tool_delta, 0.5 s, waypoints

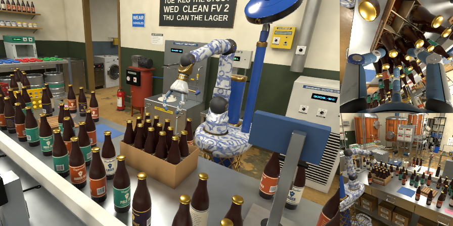R 39 349 1003, -22 94 -27, -54 -34 -77, 56, tips 0 -36 146, 31 18 147, -31 18 147. Base. Camera 632, 2 34 94, 100 -5 0

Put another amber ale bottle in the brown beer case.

R554408479491502502501t500500500i500500500m500500500 B500500500
